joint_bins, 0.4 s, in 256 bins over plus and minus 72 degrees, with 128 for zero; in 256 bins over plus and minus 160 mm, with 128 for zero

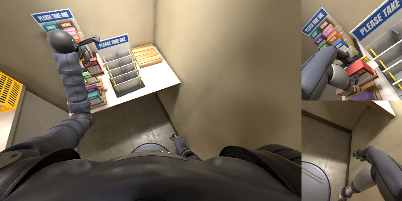R joints -58 12 -15 132 -12 -39 21, 174 -143 751, -6 11 -99, 100 8 -5, 96, tips 15 -12 123, 21 106 124, 4 106 125, -13 107 122, -28 104 102. L joints 36 15 1 112 -2 -106 18, 582 325 1062, 12 5 -99, -91 -39 -13, 20, tips 15 -28 124, 24 -63 125, 6 -63 125, -10 -41 58, -22 -41 52. Torso joints 741. Base. Camera 117 -1 1436, 50 -1 -87, -2 -100 0

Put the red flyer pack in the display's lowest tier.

128 128 128 128 128 128 128 255 128 128 128 128 128 128 128 128 128 128 128 128 128 128 128 135 124 104 129 121 117 150 15 128 128 128 128 128 128 128 128 128 128 128 128 128 128 128 128 128 128 128
